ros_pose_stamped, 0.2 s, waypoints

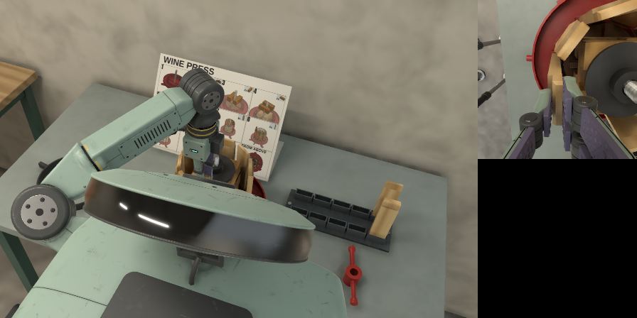R 530 151 268, -1 0 -100, 100 -1 -1, 8. Base. Camera -132 -113 1068, 67 18 -72, 32 -95 6
pose: {position: {x: 0.5304, y: 0.1511, z: 0.2684}, orientation: {x: -0.710, y: -0.704, z: 0.004, w: 0.002}}
gripper: {position: 0.0081}
base: {forward: 0.0000, left: 0.0000, turn_left: 0.000}

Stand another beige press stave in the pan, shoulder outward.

pose: {position: {x: 0.5298, y: 0.1490, z: 0.2634}, orientation: {x: -0.710, y: -0.704, z: -0.001, w: -0.002}}
gripper: {position: 0.0003}
base: {forward: -0.0002, left: 0.0000, turn_left: 0.000}
